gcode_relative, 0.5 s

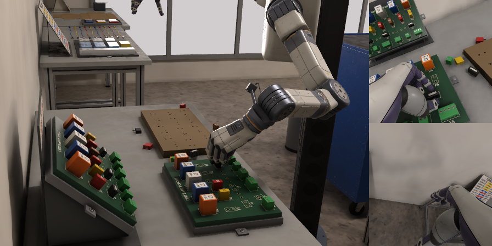R 614 -64 327, 0 0 -100, 100 0 0, 96, tips 15 -12 123, 21 106 124, 4 106 125, -13 107 122, -28 104 102. L 225 705 47, 17 -29 -94, -89 -46 -2, 8, tips 15 -31 124, 15 -63 125, 6 -44 72, -10 -41 64, -21 -39 57. Base. Camera 149 1815 554, 14 -93 -35, -99 -17 4

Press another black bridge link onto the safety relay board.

T2 G91 G1 X0.0 Y-0.1 Z15.7 A0.0 B0.0 C0.0 S8.0
T2 M100 (middle) 0.2 1.2 0.7
T2 M100 (ring) 0.0 1.0 1.7
T2 M100 (little) -0.7 0.1 1.1
